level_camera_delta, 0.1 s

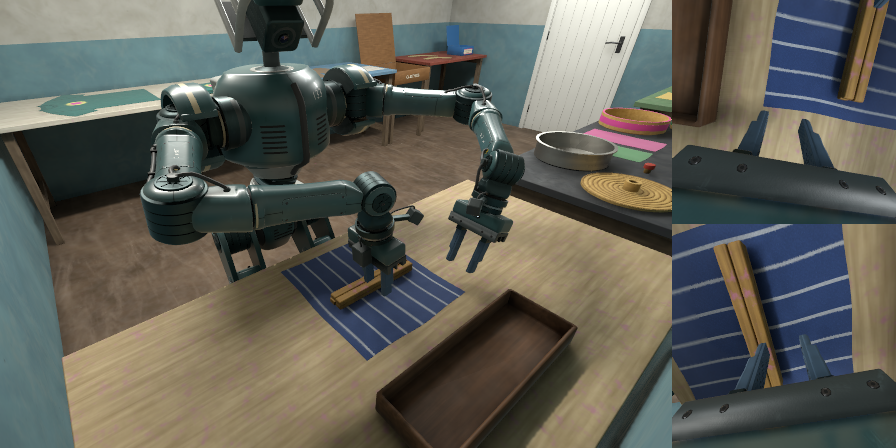R 80 476 549, 10 99 8, 60 1 -80, 41. L 266 469 607, -28 94 -19, -59 -1 81, 41. Base. Camera 525, 0 52 85, 100 1 0

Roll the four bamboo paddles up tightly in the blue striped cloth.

R501505451508500488500 L468509469499499499500 B500500500
